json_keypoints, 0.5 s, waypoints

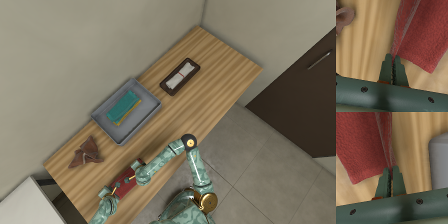R 565 -89 88, 44 3 -90, 90 -2 44, 6. L 580 120 88, 43 0 -90, -90 -4 -43, 4. Base. Camera 388 -218 1180, 25 -22 -94, -71 -70 -2
{"right": {"points": [512.4, -93.3, 196.0, 553.2, -89.1, 82.5, 576.3, -89.7, 93.7]}, "left": {"points": [529.1, 120.0, 196.7, 569.5, 119.1, 83.0, 591.3, 120.1, 93.3]}, "base": [0.0, 0.0, 0.000]}

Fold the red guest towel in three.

{"right": {"points": [459.5, -93.2, 154.4, 517.3, -88.6, 48.4, 539.5, -89.3, 64.0]}, "left": {"points": [479.5, 120.6, 153.6, 540.6, 119.7, 49.8, 557.8, 120.5, 62.0]}}
